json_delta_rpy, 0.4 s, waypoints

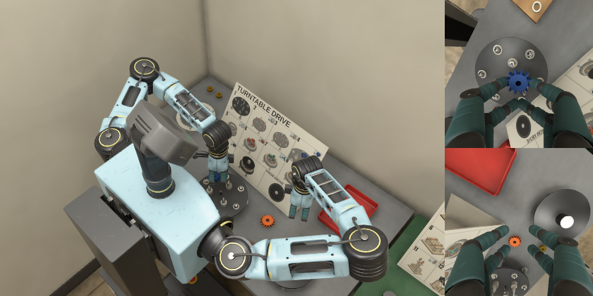R 393 -190 151, 0 0 -100, -87 -50 0, 30, tips 19 -23 131, 19 23 131, -19 23 131, -19 -23 131. L 320 87 136, -1 0 -100, 80 60 -1, 29, tips 18 22 130, 19 -24 131, -19 -6 125, -19 5 125. Base. Camera -205 -506 1310, 42 45 -79, 70 -71 -4

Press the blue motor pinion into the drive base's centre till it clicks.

{"right": {"position": {"x": 0.0, "y": -0.1, "z": 0.1}, "thumb": {"thumb_x": 0.0, "thumb_y": 0.2, "thumb_z": 0.0}, "index": {"index_x": 0.0, "index_y": 0.5, "index_z": 0.0}, "middle": {"middle_x": 0.0, "middle_y": -0.2, "middle_z": 0.1}, "ring": {"ring_x": 0.0, "ring_y": 0.2, "ring_z": 0.1}}, "left": {"position": {"x": -4.5, "y": -31.1, "z": -23.4}, "rotation": {"roll": -0.5, "pitch": 0.1, "yaw": -6.6}, "grip": 0.13, "thumb": {"thumb_x": 0.0, "thumb_y": -22.0, "thumb_z": -8.3}, "index": {"index_x": 0.0, "index_y": 34.8, "index_z": -16.0}, "middle": {"middle_x": 0.0, "middle_y": 13.0, "middle_z": -7.1}, "ring": {"ring_x": 0.0, "ring_y": -12.8, "ring_z": -7.1}}, "base": {"forward": 0.1, "left": 0.0, "turn_left": 0.0}}
